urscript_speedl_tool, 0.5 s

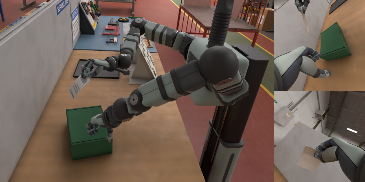R -180 448 882, -57 57 -59, -58 -79 -20, 0, tips 12 37 103, 20 43 105, 5 46 104, -8 36 48. L -87 571 674, -5 100 5, 77 7 -64, 52, tips 13 -6 105, 18 -71 105, 3 -71 105, -11 -71 102. Base. Camera 747, 3 49 87, 100 -7 0

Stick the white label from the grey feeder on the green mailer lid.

speedl(in_tool([-0.038, -0.143, 0.107, 0.00, 0.01, 0.01]), a=5) # right
rq_move(255) # right
set_thumb([0.000, 0.000, 0.000]) # right
set_index([0.000, 0.000, 0.000]) # right
set_middle([0.000, 0.000, 0.000]) # right
set_ring([0.000, 0.000, 0.000]) # right
speedl(in_tool([0.064, -0.138, 0.079, -0.27, -0.02, -0.12]), a=5) # left
rq_move(203) # left
set_thumb([0.000, -0.031, 0.001]) # left
set_index([0.000, 0.025, 0.000]) # left
set_middle([0.000, 0.034, 0.000]) # left
set_ring([0.000, 0.023, 0.000]) # left
set_base([0.000, 0.000, 0.000])
